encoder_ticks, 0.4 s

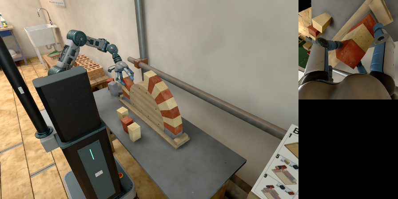R joints 15 63 36 93 54 45 -29, 99 -452 193, -58 0 -81, 0 -100 0, 51, tips 0 -35 156, 97 0 156, 0 35 157, -99 0 156. Torso joints 594. Base. Camera -980 95 821, 69 -47 -56, -60 -80 -7
2215,2760,2458,3103,2664,2564,1716,51,0,-35,156,97,0,156,0,35,157,-99,0,156,594,0,0,2048

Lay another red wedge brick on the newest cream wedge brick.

2214,2755,2466,3100,2662,2563,1725,36,0,-27,154,98,0,155,0,23,152,-99,0,155,594,0,0,2048
